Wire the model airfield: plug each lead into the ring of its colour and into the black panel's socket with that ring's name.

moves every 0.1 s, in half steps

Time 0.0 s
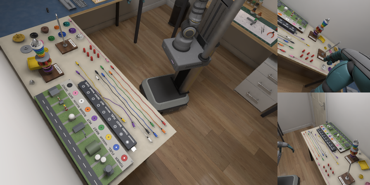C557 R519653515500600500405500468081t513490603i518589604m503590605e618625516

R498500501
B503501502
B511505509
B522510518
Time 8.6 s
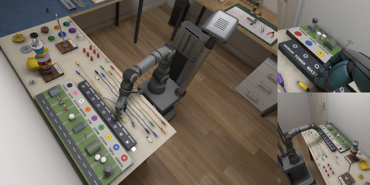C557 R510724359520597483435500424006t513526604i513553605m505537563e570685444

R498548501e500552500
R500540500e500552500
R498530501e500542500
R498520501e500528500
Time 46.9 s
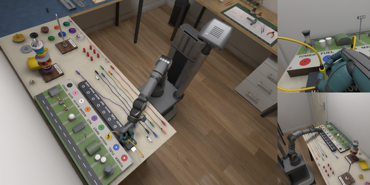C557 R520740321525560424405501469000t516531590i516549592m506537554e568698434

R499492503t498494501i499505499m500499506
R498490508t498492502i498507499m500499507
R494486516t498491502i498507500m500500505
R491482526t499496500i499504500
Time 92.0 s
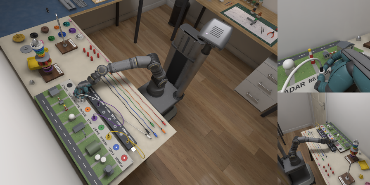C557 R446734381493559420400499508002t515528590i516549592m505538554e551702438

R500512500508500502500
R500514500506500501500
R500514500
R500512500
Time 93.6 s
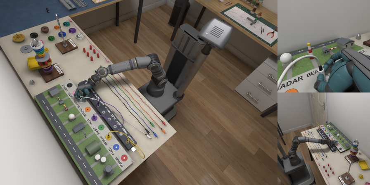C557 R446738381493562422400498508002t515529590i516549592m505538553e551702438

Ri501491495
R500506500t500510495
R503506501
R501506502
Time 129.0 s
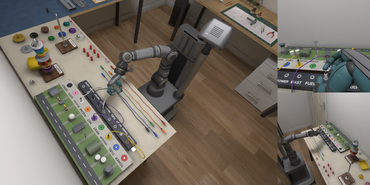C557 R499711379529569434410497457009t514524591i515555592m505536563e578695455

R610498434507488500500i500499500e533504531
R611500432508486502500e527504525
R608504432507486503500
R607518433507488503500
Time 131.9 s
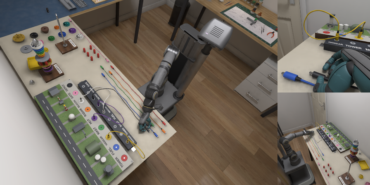C557 R548747343538577448420500440008t514525591i515554592m505536563e581695454

R483500490
R482498488
R483500490
R487500492
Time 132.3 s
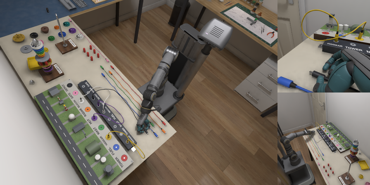C557 R545747341538577448420500440008t514525591i515554592m505536563e579695451

R493504497
R498510501
R503514505
R502512503
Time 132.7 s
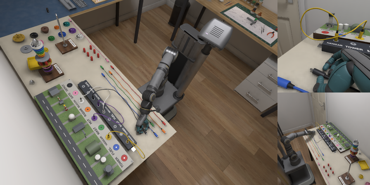C557 R544749341538577448420500440008t514525591i515554592m505536563e579695451

R501506502
hold
hold
Rt500503500i501495500
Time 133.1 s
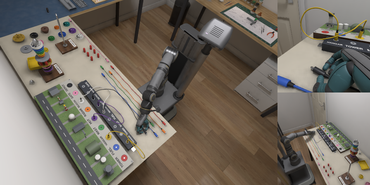C557 R545749341538576448420499440007t515525590i515554592m505536563e579695451

hold
Rt500503500i500495500
Rt499503500i500495500
Rt499499499i500499499m500500499
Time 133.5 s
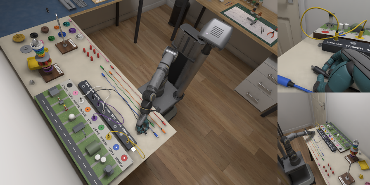C557 R545749341538576448420499440003t515527591i515550592m505536563e579695451

Rt500501499i501497498m500500498
Rt500502498i501496497m500500497
Rt500504499m500500497
Ri500496499m500500497
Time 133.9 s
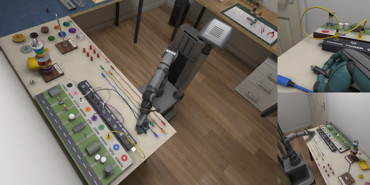C557 R545749341538577448420500440003t516527589i516548591m505536560e579695451

Rm500500497
hold
Rt500504499m500500497
hold
hold
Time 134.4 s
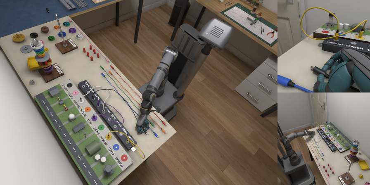C557 R545749341538576448420500440002t515527590i515548591m505537556e579695451

R498484501t500507497i501494497m500501498
R496462505504498502500t500508497i501492497
R487434513508496509500t500507497i501493497m500501498
R477418523513496515500t501504499i501496498
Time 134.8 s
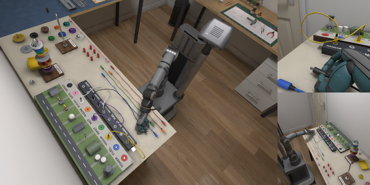C557 R544744341538578450421500439002t514528590i515548592m505538554e580695452

R466404535518494524500t501503499i501497498
R459394542525494529500
R455386547527492533500m500500501
R453384548528492534500
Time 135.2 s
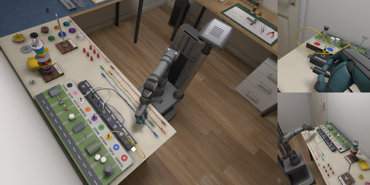C557 R538726349526589462423495436002t515528590i516548592m505538553e581695453

R454384550528492534500t501504499i501495498
R454384550528492534500t501505498i501494497
R453384548528492534500t501506498m500500499
R451388550528492534500t501507497i500493496
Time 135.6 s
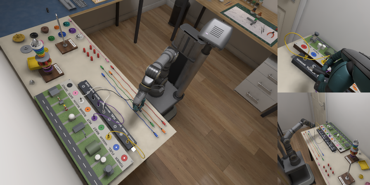C557 R529706358508598479428491431002t515528590i516548592m505538554e578695450

R442398554528492534500t501508497i501493496
R432412560528492534500i501492496
R415438564527492533500t502509497
R403464568526494531500
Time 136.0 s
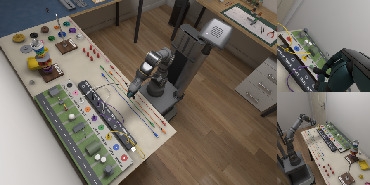C557 R517690369488599496434489426002t515528590i515548592m505538553e571696443

R393490567522494526500
R388506570520496525500
R387514569518494524500
R387516569518494524500
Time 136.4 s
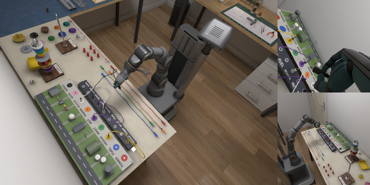C557 R498690381472596508438489422001t515529590i515548592m505538553e568696443

R387518569518494524500
R387518569517496522500
R387518569517496522500
R389516568517496522500
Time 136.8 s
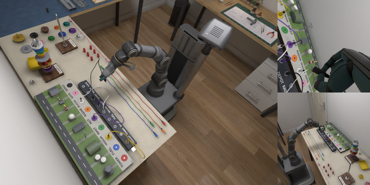C557 R478693394460590517443490419001t515529590i515548592m505538553e564697443

R387518569518494524500
R388518570518494524500
R389522568520494523500
R388526563518496524500
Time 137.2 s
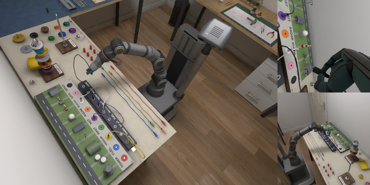C557 R458696406447581525447492416001t515529590i515548592m505538553e557699443

R389542550520496525500
R393560534520494525500
R402582513518494524500
R413596496517494522500
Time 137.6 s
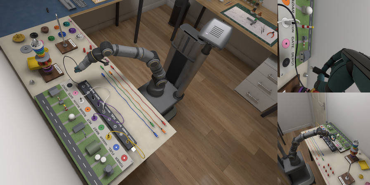C557 R439705414435569532451494413001t515529590i515548592m505538553e550701443

R424602484517496522500
R431602479516496520500
R441592480514496517500
R451580485512496514500
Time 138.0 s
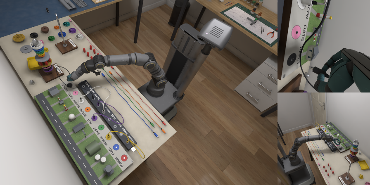C557 R426722411427557537453497412001t515529590i515548592m505538553e545704441

R469564490t501506497
R484552494503498505500t500504498i501495497
R496532498t500503499
Ri501496498m500500501
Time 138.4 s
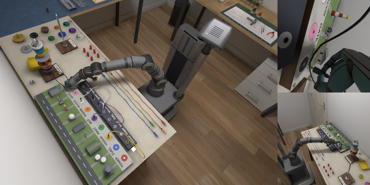C557 R421732410424553538455498411002t515528590i515548592m505538553e542706440

hold
hold
hold
hold
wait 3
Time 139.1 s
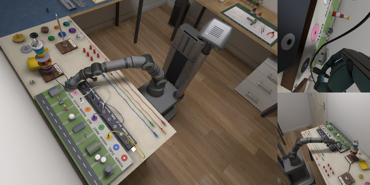C557 R422732410424553538455498411002t515528591i516548592m505538554e542706440

R501504497505500497500
R501508497509500496500
R499510496511500495500
R499510498
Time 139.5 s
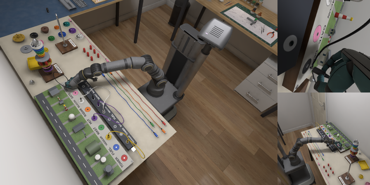C557 R422733410425553539455502411002t515528591i516548592m505538554e542707439

R499510498505500497500
R500512500
R499510498
R497506499
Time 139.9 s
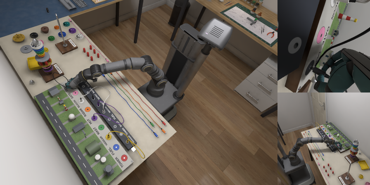C557 R422735409426553541455505411002t515528591i516548592m505538554e541707438

R497506499
R499506498t502505498i501495498
R502506499t502506497i501494497
R503506501t502507497m500500499
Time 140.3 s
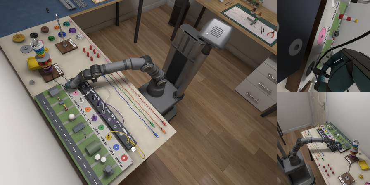C557 R422736409426553541455505411002t514528590i516548592m505538554e541707438

R503506505t502508497i501493496
R499506506t502508497i501492496
R496506505t502508496
R492506503
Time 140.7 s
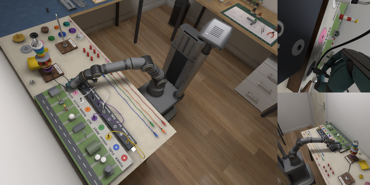C557 R422736410426553541455505411002t515528590i515548592m505538553e542707438

R493506500
R495508496
R501508497
R504506499
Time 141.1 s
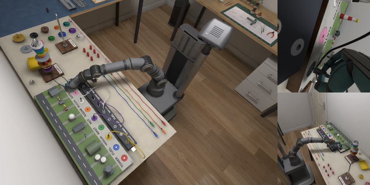C557 R421736409426553541455505411001t514529590i515548592m505538553e541707438

R502506503
hold
hold
R497506502
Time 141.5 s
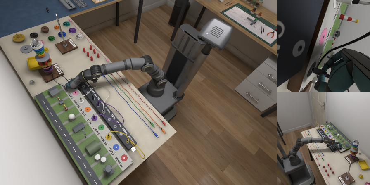C557 R422736409426553541455505411001t514529589i515548592m505538553e542707438

hold
hold
hold
hold
R499508506t503514494i503486491m500500501
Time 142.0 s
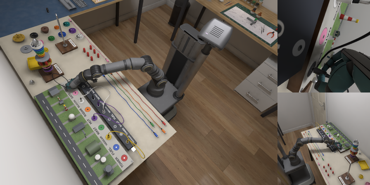C557 R422736409426553541455505411001t514529589i515548592m505538553e541707438

R501510509t504521487i505480484
R502514506t505523485i506478482
R501516504t505523485i506477481
R497518499m500500499
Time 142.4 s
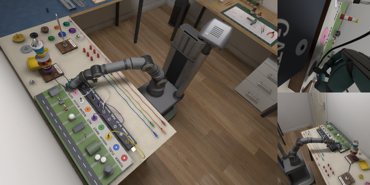C557 R422737410425553541455505411000t515530589i515548592m505538554e542707438

R494518499
R494518502
R496514505
R500516507
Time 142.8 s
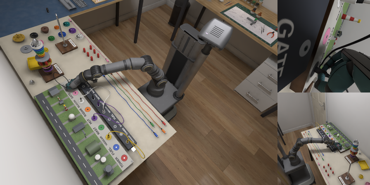C557 R422738410425553541455505411000t515530589i515548592m505538553e541707438

R503518508
R502518503
R501520502t503522485
hold
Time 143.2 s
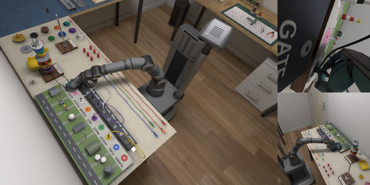C557 R422738410425552541455504411000t515531589i515548592m505538553e542707438

R498522501
hold
hold
R498510501t503518489i504481486
R498500501t501506497i502492496
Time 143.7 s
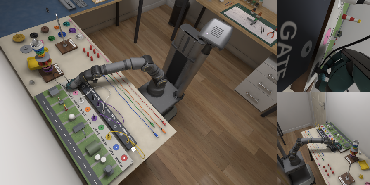C557 R422738410425553541455504411000t514531589i515548592m505538553e542707438

R498498501t500499500i500500501
R499498503t500499500i500501500
R504496499t499498500i499501500
R512490497t500498500i500502499
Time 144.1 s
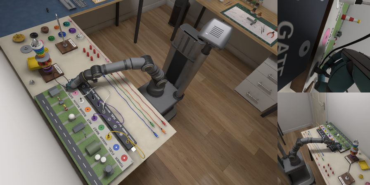C557 R422737410426553541455505411004t514528590i515551593m505538553e542707438

R522482490t499494501i499506499m500500501
R530472487t500495500i499507498m500499505
R534452489t500497500i499504499m500498506
R534430497497502499500m500499506
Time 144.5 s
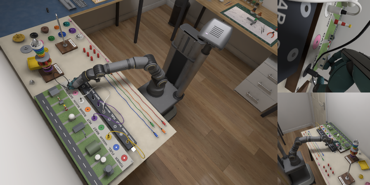C557 R428732408426553541455505411010t514523590i514557591m505536558e546704438

R542408505497504499500t500500501i500499500m500500505
R553398510496508498500t500499501i500499500m500501504
R575408522494512494500t501502500i501497499m500501502
R593430534492518491500t501500500i500499500m500500501
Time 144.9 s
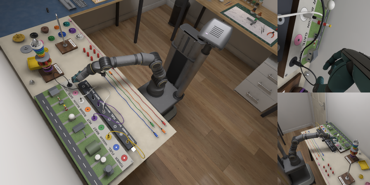C557 R438715410429556543450504413009t514524590i515555591m505537562e553700440

R608462546489522488500t500503499i500497499
R615488553487526487500t500501500i500499500
R619506555487528487500t500503499i500497499
R618514558487530487500t500500501i500500501
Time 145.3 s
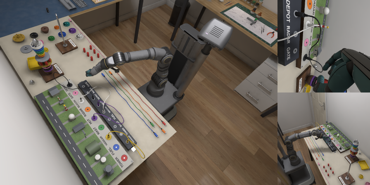C557 R456712418438563547440501420007t514525590i515554591m505536562e570695448

R608532557486528486500t500502499i500498499
R597554558486528486500t500499501i500501501
R572582553489524488500
R548596547491520490500
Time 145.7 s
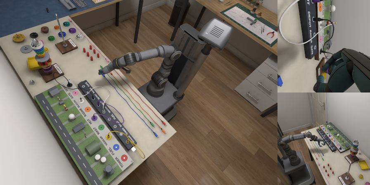C557 R475723429452571551426499432007t514526591i515554592m505536562e584696458

R526596535494514492500t500499500
R515582529496510493500
R506552516498506497500
R503526508
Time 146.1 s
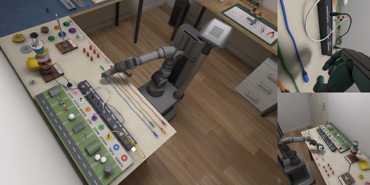C557 R478736434457574552423500437008t514525590i515554592m505536562e589696459

hold
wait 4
R497500499
R496500498
hold
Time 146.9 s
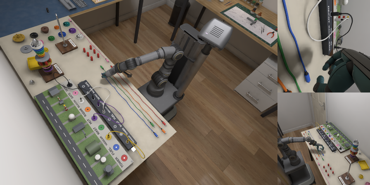C557 R478736434457574552423500437008t514525590i515554592m505536562e589696459

hold
hold
R491512508
R481526518499500498500
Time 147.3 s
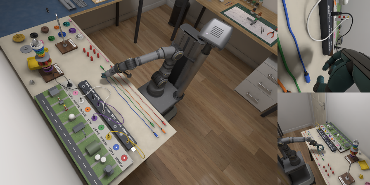C557 R478737434457574552423500437008t514525590i515554592m505536562e588696459

R473538525
R472542526499498498500
R477542523
R482540517
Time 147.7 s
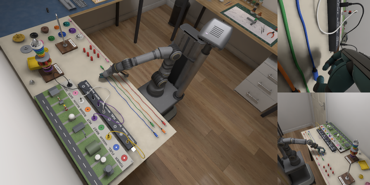C557 R473745439458575551423500436008t514525590i515554592m505536562e585696458

R491534508
R495528503
R497518499
hold
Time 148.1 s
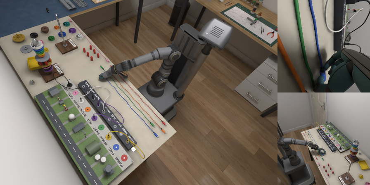C557 R472748439457575551423500436008t514525590i515554591m505536562e584695457

hold
Rt501503500i500498500
Rt501505500i501495500
hold
hold
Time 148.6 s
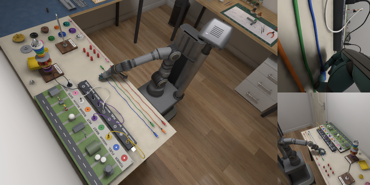C557 R472748439457575551423499436003t514529590i515552592m505536562e584695457

Ri500495500
Rt500497500i500499500
Rt501499499i501497499m500500499
Rt501502499i501496498m500500497
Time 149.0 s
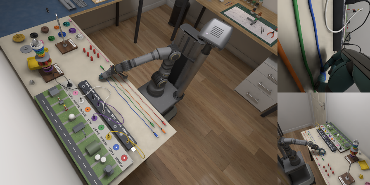C557 R472748439457575551423499436003t514528590i515551591m505536562e584695457

Ri501495498
R501506502m500500497
Rt501503499m500500497
hold
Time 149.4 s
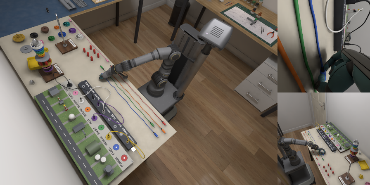C557 R472748439457575551423499436002t514529589i515550590m505536558e584695457

Rm500500497
hold
hold
R500486500t501505498i501494498m500501498
R501466497499502498500t501506497i501493497
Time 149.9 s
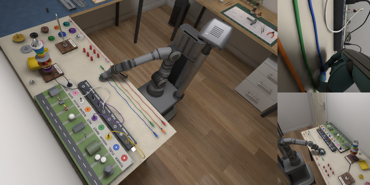C557 R473748439458575551423500436002t515529590i515549591m505537554e584695457

R503438486491504497500t501507497i501492497m500501498
R507422474481506493500t501505498i501495498
R511406459472510490500t500503499i500497499
R514396449466512489500
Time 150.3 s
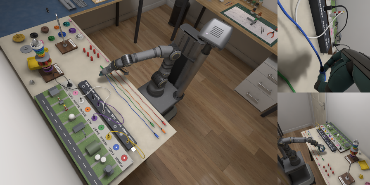C557 R474734434463582543420496440002t515529590i515549591m505538553e585696458

R516388441461514488500m500500501
R518390437459514486500
R520404426459514486500
R524422414459514486500
